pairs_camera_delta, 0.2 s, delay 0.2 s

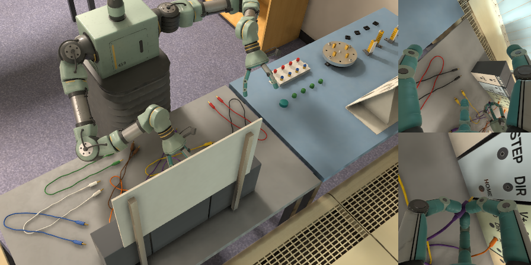R -41 134 1632, 49 81 30, -29 49 -82, 10, tips 0 -14 132, 10 5 132, -12 7 133. L 263 -181 1689, 32 94 15, 35 2 -93, 142, tips 0 82 147, 71 -41 147, -71 -41 147. Base. Camera 2317, 3 -61 -79

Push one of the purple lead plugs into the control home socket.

R: position x=+18 y=+40 z=+4 rotation rx=-1.8 ry=+9.9 rz=+11.5 grip=-10 thumb thumb_x=+0 thumb_y=+8 thumb_z=-6 index index_x=+0 index_y=+0 index_z=+0 middle middle_x=+6 middle_y=-9 middle_z=-7 | L: position x=+0 y=+0 z=+0
